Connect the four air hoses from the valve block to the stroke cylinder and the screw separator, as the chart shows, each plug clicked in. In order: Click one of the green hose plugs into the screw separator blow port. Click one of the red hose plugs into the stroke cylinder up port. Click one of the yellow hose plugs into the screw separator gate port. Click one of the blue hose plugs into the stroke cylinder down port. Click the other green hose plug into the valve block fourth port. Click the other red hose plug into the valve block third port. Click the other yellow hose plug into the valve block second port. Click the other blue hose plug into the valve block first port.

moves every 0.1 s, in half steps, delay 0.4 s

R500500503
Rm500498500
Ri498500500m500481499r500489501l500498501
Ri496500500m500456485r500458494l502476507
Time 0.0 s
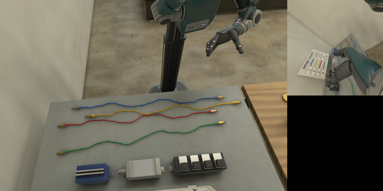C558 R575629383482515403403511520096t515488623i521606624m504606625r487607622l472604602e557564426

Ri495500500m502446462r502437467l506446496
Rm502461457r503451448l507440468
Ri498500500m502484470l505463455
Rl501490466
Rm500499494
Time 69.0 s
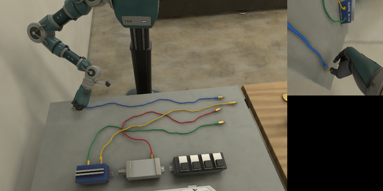C558 R397715370431573495507500400009t516530624i515564626m506543574r490540566l479539560e366641435

hold
R502512503
R504524505e504506495
R502528506
R501522502
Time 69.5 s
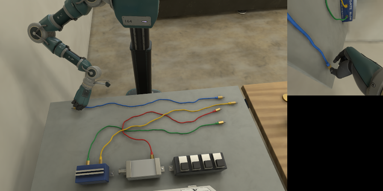C558 R396716371431573496506500400009t516530624i515564626m506543574r490540566l479539560e366642436

R501518502
R503514500
R502508503
R502508503t500502501i500497500
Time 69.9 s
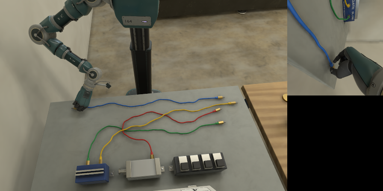C558 R396721372431572496506500400009t516530624i515564626m506543574r490540566l479539560e367643435

Rt501504501i501494500
Rt501504500
Rt501507500i501493500
Rt501507499i501492499
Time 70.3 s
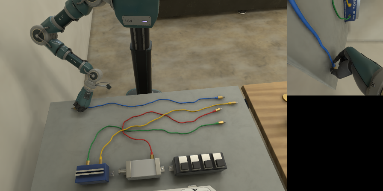C558 R396722372431572495506499400009t514530624i515564626m506543574r490540566l479539560e367644435

Rt501504499i501494498
Rt501506497i502490496m500500499r500500498l500501498
Rt501507497i502489496m500500497r500500497l501500497
Rt501509498i502486496r500500497l501500497
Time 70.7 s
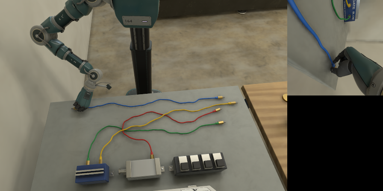C558 R396722371431572495506499400004t514533625i515561627m506543574r490540566l479539560e367644435

Rt501509498i503485496m500500497r500500497l501501497
Rt501509497i503484495m500500497r500500497l501500497
Rt501511496i503483494m500500497r500500497l500500498
Rt501512496i503482493m500500497r500500497l500500498
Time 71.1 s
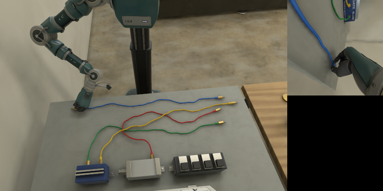C558 R396722371431572495506499400000t515537623i515560626m506543572r490540564l479539558e367644435

Rm500500497l500501498
R502502509t501514495i503480492m500500497r500501498
R503492508t501515495i504479492m500500497l500501499
R506480505503498500500t501516494i504477491m500501498l500501499
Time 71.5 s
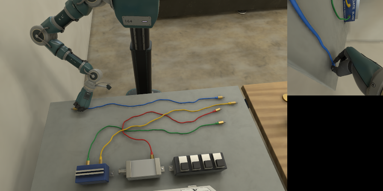C558 R396722371431572495506499400000t515538624i515560626m506543569r490540560l479539554e367644435

R510468497500492500500i504479492m500501498r499501499
R522458489500484500500t501511496i499487495l500501499
R536446481500474500500t505509497i496491496r500501499l500501499
R550446473500468500500t508509498r500501499
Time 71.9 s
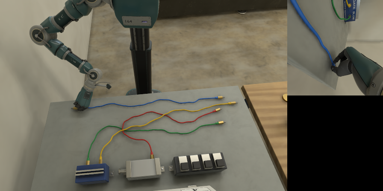C558 R396721372431572496506500400000t515537624i517558626m506544565r490541558l479541552e367644435

R559456469500466500500i500491497
R564474465500464500500t505511497m500500499r500501499
R567486463500462500500e507500475
R569496462500462500500t501513496i502488496e509502471
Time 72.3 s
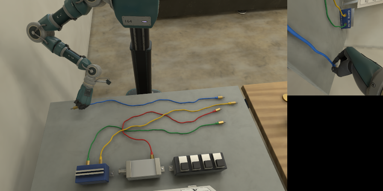C558 R401712368432572487520500402000t512535624i517556626m506545563r490542557l478542551e365640436

R575498457500462500500t501515495i503486495
R578500455499462498500t501517494i503484494
R580498453499460498500t502518493i503481493
R578498455499460498500t501520492i503478491
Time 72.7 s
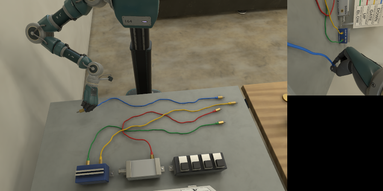C558 R414707360438572470544501410000t517536624i516557626m506545563r490543556l478542551e366640432

R578498455500460500500t501521492i503477490
R578500455500462500500e520500453
R577500453499460498500e522496449
R577500453499460498500
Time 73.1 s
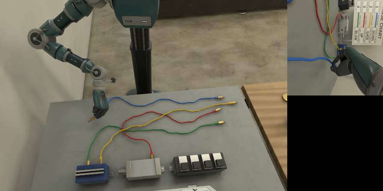C558 R430708350448572455566501425000t516537624i517557626m506545562r490543556l478542551e369642425

R577500453500460500500
R578498455500462500500
R577498453499462498500
R572500457499462498500
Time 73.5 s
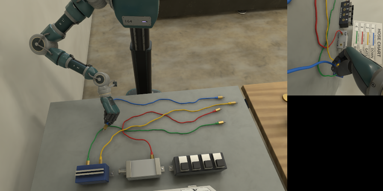C558 R446708340462572442584500446000t513537624i517556626m506545562r490543556l478542551e374643415

R559500462500462500500
R545502470500466500500
R531502472500472500500
R527506473502480499500
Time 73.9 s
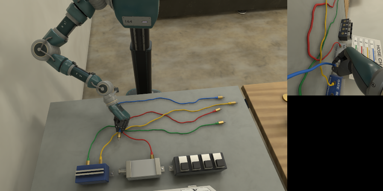C558 R461708329479572434595500470000t511537624i518556626m506545562r490543556l478542551e381642404

R525508467500484500500t505515495i501483493
R524514462500486500500t504510497i500489496
R519516459500486500500
R513516460500486500500
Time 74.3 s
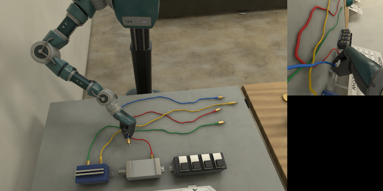C558 R470709322494572431600500492000t511537624i518556626m506545562r490543556l478542551e386637394

R507514465500486500500
R503510478500490500500
hold
R503500500500498500500
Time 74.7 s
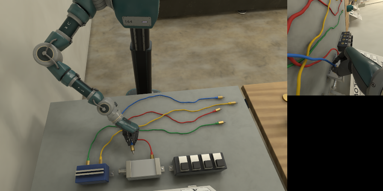C558 R475712314501573431600500502000t512536624i516557626m506545562r490543556l478542551e393633386

hold
hold
hold
hold
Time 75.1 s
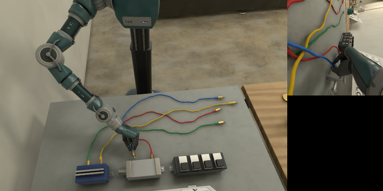C558 R475713310505572431600500508000t513536624i516557626m506545562r490543556l478542551e398630381

R501500502
R502502503
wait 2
R501498502
hold
Rt503513496i502487495
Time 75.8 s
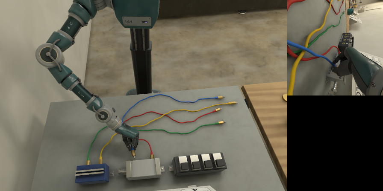C558 R475714309506572431600500508000t513536624i516557626m506545562r490543556l478542551e399630381

R503500500501504502500t503514496i502485495
R503500498503510500500
R506500498503512500500
R504500499504512499500
R504500499506512501500
R503500498504512502500
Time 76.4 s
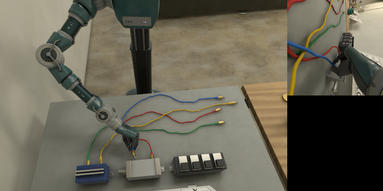C558 R475714309505573432600500507000t513536624i516556626m506545562r490543556l478542551e399630381

R505500496503512500500
R505500496503510500500
R504498492
R503498488
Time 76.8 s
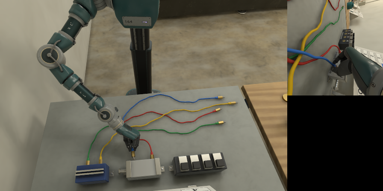C558 R475714309499575434600500499000t513535625i516556626m506545562r490543556l478542551e400631381

R503498488
R502500489498498501500
R501498492497492500500
R498498491494488499500t503518494i503483493
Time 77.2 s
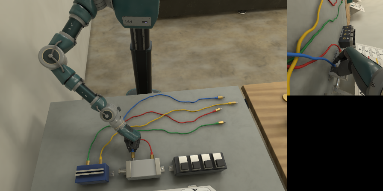C558 R475714307495576435600501492000t513535625i516556626m506545562r490543556l478542551e401631381

R499496488494488499500t503521492i504480491
R499498486496490501500t502524490i504478490
R500496480t503527489i505476489
R500498480t504529488i505473487
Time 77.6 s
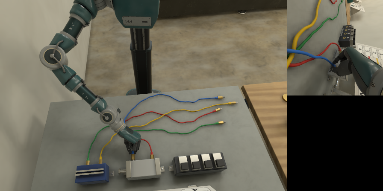C558 R476715305496576435600501495000t514535625i516556626m506545562r490543556l478542551e403630379

R497496475t503530487i505472486
R496494471t503530487
R495494466
R494496465
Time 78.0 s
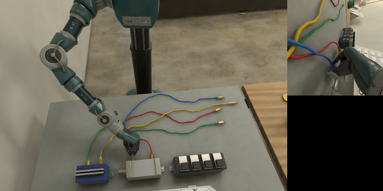C558 R476714304501574433600500502000t515535625i517555626m506545562r490543556l478542551e404629378

R493496470
hold
hold
R494494489
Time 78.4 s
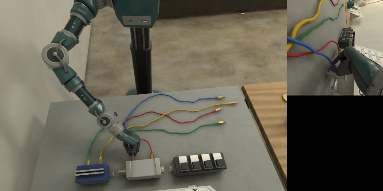C558 R476714302501575433600500502000t517535625i517555626m506545562r490543556l478542551e406627376

R496496498
R499498508
R499496516
R501496514
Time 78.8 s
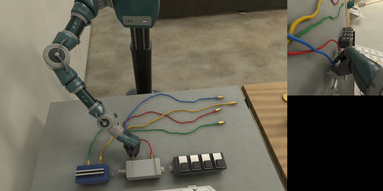C558 R476715301502575434600500503000t518536625i517555626m506545562r490543556l478542551e408627376

hold
hold
hold
R504496505500500500500
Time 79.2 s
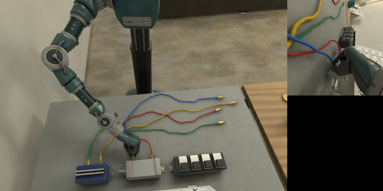C558 R475716302500574433600501501000t516542623i517551625m506545562r490543556l478542551e405629377

hold
R502496506
hold
hold
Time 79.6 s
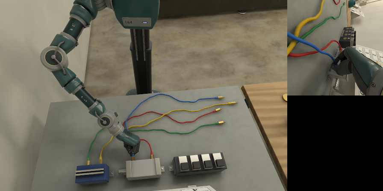C558 R475716302500574433600501501000t516544622i518549624m506545562r490543556l478542551e404630378

R501498502i504477487
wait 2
Ri504476487
R501498502
hold
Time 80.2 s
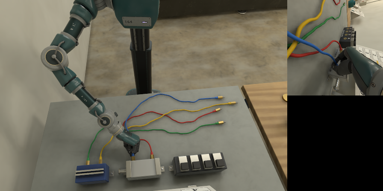C558 R475716303500574433600501501000t514543623i517550624m506545562r490543556l478542551e404630378

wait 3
Rt504517492i503482491m500500502r500500501l501499501
Rt502501498i500498498m500500504r500499504l501498503
Rt501488501i498513501m500499509r500498508l501497506
Rt501486501i499515501m500499506r500499505l500498506
Ri498514502m500500503
Rm500500502r500500502l500500503
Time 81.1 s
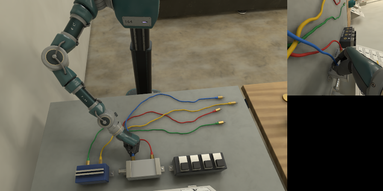C558 R475716303500574433600501501000t514542623i517551625m506545564r490542557l479541552e405630378

R502502503t500499501i499502501m500500502
R502500503m500500502r500500502
R504482509i500499500m500500502r500500502
R503458518499500498500r500499501
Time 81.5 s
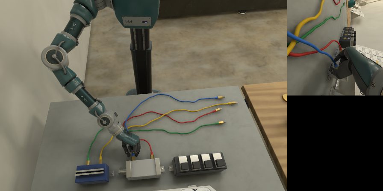C558 R475716302500574433600501501011t515529623i515566626m506544571r490541563l479539558e405630378

R496444525
R484444529
R466448538t500501500
R448448548
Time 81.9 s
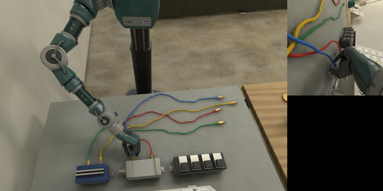C558 R475714303500574433600501501012t515528624i515567626m507544573r490541566l479539560e404629378

R436444558
R430440564
R429440565501498502500
R429440565
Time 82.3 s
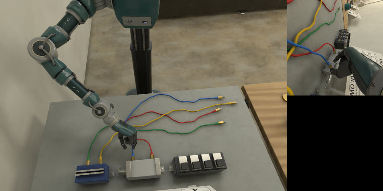C558 R471703310501574433600500501011t515529624i515566626m507544574r490540566l479539560e395622381

R434444562
R440450557
R453460544
R467472529
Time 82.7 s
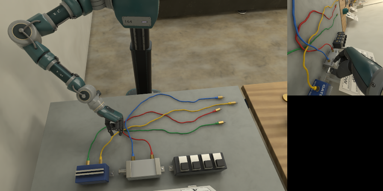C558 R456691323501574433600500502011t515529624i515566626m507544574r490540566l479539560e380611392

R483486515
R496494505
hold
hold
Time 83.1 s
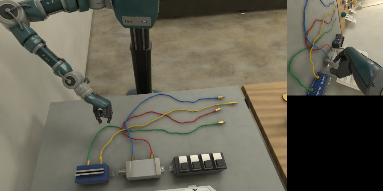C558 R445682333501574433600500502011t515529624i515566626m507544574r490540566l479539560e370599405

hold
B500501501
B500503508
B501508518
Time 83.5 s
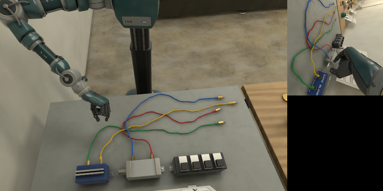C558 R444681334501574433600500502011t515529624i515566626m507544574r490540566l479539560e369596407

B502513531
B502518542
B502522552
B502526560
B503529568
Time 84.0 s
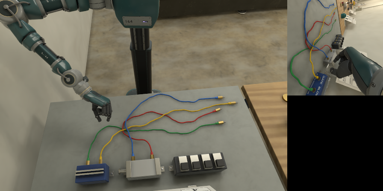C558 R447680333503574433600500504011t515529624i515566626m507544574r490540566l479539560e372596404

B503531574
B503534580
B502535583
B502536585
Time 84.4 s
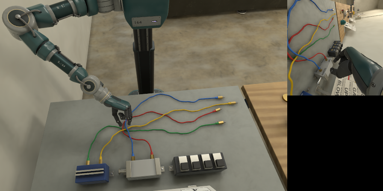C558 R474681328512574434598500517011t515529624i515566626m507544574r490540566l479539560e389596387

B502536585
B503536584
B503535581
B503533576
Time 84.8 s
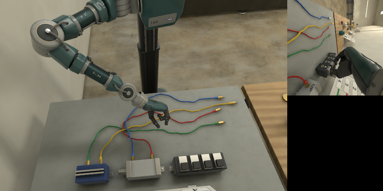C558 R517681327526574438592500539011t515529624i515566626m507544574r490540566l479539560e421596367

B502530570
B502526563
B502523555
B502519545
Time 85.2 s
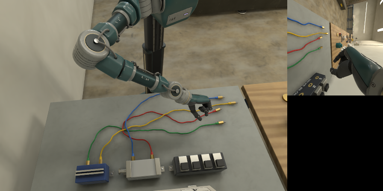C558 R562681337540574446581500559011t515529624i515566626m507544574r490540566l479539560e459596353

B502515534
B501509523
B501504512
hold
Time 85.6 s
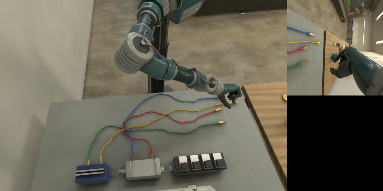C558 R595680351549574454568500573011t515529624i515566626m507544574r490540566l479539560e490596349

hold
hold
hold
hold
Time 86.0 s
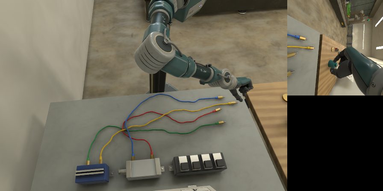C558 R607681359552574458563500578011t515529624i515566626m507544574r490540566l479539560e503596348

R502498503
R506494505500498497500
R516490508500494493500
R527484513499488488500
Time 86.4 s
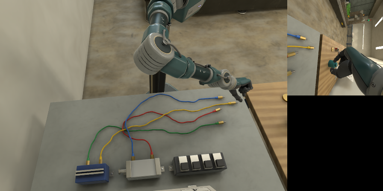C558 R606681358552574458563500578011t515529624i515566626m507544574r490540566l479539560e503596348

R537476517497484485500
R548468524496480481500
R553464528498476477500
R555458531498472474500e515534497
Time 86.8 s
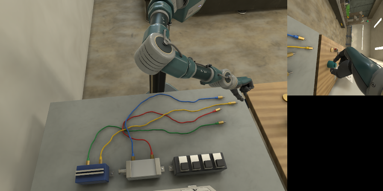C558 R608680359554573459562499579011t515529624i515566626m507544574r490540566l479539560e503597348

R556454536497470472500e515538497
R553452538494468472500
R550450538493464470500
R546452536493462470500
